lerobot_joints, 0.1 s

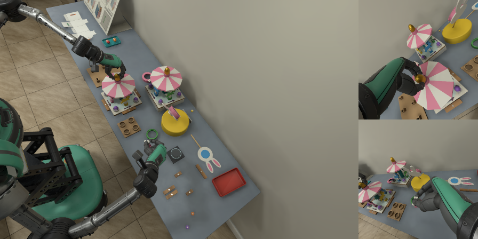R joints 18 45 11 101 89 -71 21, 519 -284 187, -2 80 -60, 100 2 -1, 0, tips 16 39 124, 17 55 125, 6 45 62, -10 42 56, -22 42 51. L joints 116 44 -106 110 66 -65 66, 545 101 189, -1 1 -100, -99 12 1, 19, tips 17 -31 124, 24 -66 125, 6 -64 125, -10 -43 56, -22 -41 51. Torso joints 228. Base. Camera 374 -568 950, 36 36 -86, 84 -53 13
{"right_j1.pos": 18.1, "right_j2.pos": 45.1, "right_j3.pos": 10.9, "right_j4.pos": 101.3, "right_j5.pos": 89.1, "right_j6.pos": -71.3, "right_j7.pos": 21.4, "right_grip.pos": 0, "right_thumb_x.pos": 15.7, "right_thumb_y.pos": 38.9, "right_thumb_z.pos": 124.5, "right_index_x.pos": 16.7, "right_index_y.pos": 54.9, "right_index_z.pos": 125.3, "right_middle_x.pos": 6.3, "right_middle_y.pos": 45.2, "right_middle_z.pos": 62.3, "right_ring_x.pos": -10.1, "right_ring_y.pos": 42.4, "right_ring_z.pos": 56.2, "right_little_x.pos": -22.0, "right_little_y.pos": 42.0, "right_little_z.pos": 51.2, "left_j1.pos": 115.5, "left_j2.pos": 44.0, "left_j3.pos": -106.3, "left_j4.pos": 110.0, "left_j5.pos": 66.5, "left_j6.pos": -64.8, "left_j7.pos": 66.5, "left_grip.pos": 19, "left_thumb_x.pos": 16.7, "left_thumb_y.pos": -31.2, "left_thumb_z.pos": 123.9, "left_index_x.pos": 24.0, "left_index_y.pos": -65.8, "left_index_z.pos": 125.3, "left_middle_x.pos": 6.5, "left_middle_y.pos": -63.8, "left_middle_z.pos": 124.6, "left_ring_x.pos": -9.8, "left_ring_y.pos": -43.1, "left_ring_z.pos": 55.8, "left_little_x.pos": -21.7, "left_little_y.pos": -41.4, "left_little_z.pos": 51.0, "t1.pos": 228.3, "forward.pos": 0.0, "left.pos": 0.0, "turn_left.pos": 0.0}

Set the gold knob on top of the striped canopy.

{"right_j1.pos": 18.2, "right_j2.pos": 45.1, "right_j3.pos": 10.9, "right_j4.pos": 101.3, "right_j5.pos": 89.1, "right_j6.pos": -71.4, "right_j7.pos": 21.4, "right_grip.pos": 0, "right_thumb_x.pos": 17.2, "right_thumb_y.pos": 49.7, "right_thumb_z.pos": 121.0, "right_index_x.pos": 18.3, "right_index_y.pos": 43.6, "right_index_z.pos": 121.2, "right_middle_x.pos": 6.2, "right_middle_y.pos": 45.2, "right_middle_z.pos": 62.2, "right_ring_x.pos": -10.2, "right_ring_y.pos": 42.6, "right_ring_z.pos": 55.8, "right_little_x.pos": -21.6, "right_little_y.pos": 42.1, "right_little_z.pos": 51.3, "left_j1.pos": 112.5, "left_j2.pos": 49.0, "left_j3.pos": -103.9, "left_j4.pos": 107.4, "left_j5.pos": 78.1, "left_j6.pos": -52.6, "left_j7.pos": 34.1, "left_grip.pos": 4, "left_thumb_x.pos": 17.7, "left_thumb_y.pos": -51.9, "left_thumb_z.pos": 116.7, "left_index_x.pos": 21.7, "left_index_y.pos": -54.5, "left_index_z.pos": 121.4, "left_middle_x.pos": 6.2, "left_middle_y.pos": -55.8, "left_middle_z.pos": 121.6, "left_ring_x.pos": -9.9, "left_ring_y.pos": -42.5, "left_ring_z.pos": 56.0, "left_little_x.pos": -21.0, "left_little_y.pos": -40.6, "left_little_z.pos": 51.7, "t1.pos": 228.1, "forward.pos": 0.0, "left.pos": 0.0, "turn_left.pos": 0.0}
